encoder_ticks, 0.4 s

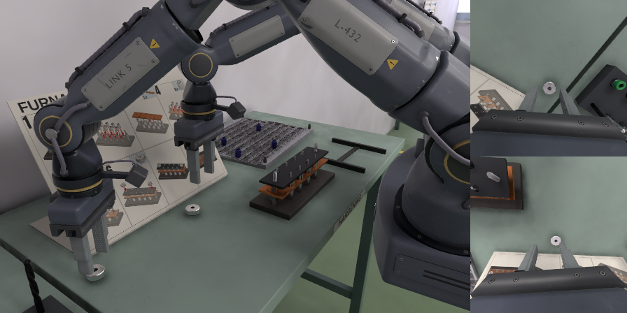R joints -39 72 0 54 -16 67 44, 509 165 94, -1 0 -100, -5 100 0, 44. L joints 7 51 -30 72 6 52 -4, 541 422 44, 0 0 -100, -41 91 0, 44. Torso joints 571. Base. Camera 100 716 418, 47 -79 -39, -86 -51 -1
1608,2868,2048,2665,1860,2816,2548,44,2124,2631,1704,2867,2119,2639,1999,44,571,0,0,2048

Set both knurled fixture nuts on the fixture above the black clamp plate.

1607,2961,2028,2575,1878,2806,2628,44,2123,2631,1704,2868,2118,2639,1999,44,571,0,0,2048
